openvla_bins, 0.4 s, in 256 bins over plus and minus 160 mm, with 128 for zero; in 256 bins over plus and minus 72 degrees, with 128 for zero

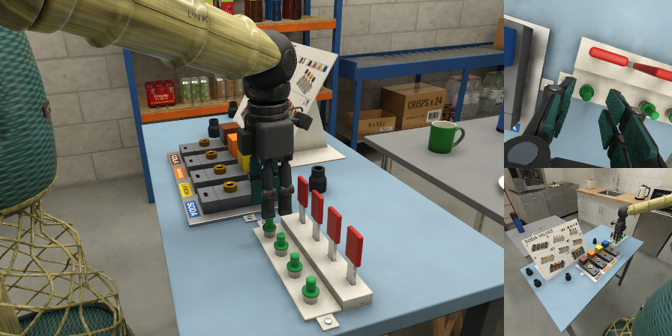R 32 53 656, 5 91 42, 31 39 -87, 43. Base. Camera 405, -4 -91 -42

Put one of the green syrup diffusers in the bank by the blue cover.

127 149 138 128 128 128 97 128 128 128
